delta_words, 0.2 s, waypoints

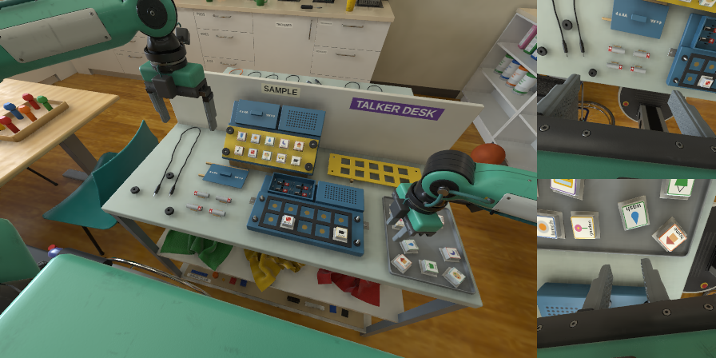R 322 505 263, -1 100 0, -2 0 -100, 36. L -184 292 428, 0 100 0, 97 0 -26, 110. Base. Camera 570, 0 76 65, 100 0 0

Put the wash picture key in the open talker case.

R right 24 down 7 near 3 ccw 1 L right 0 B500500500
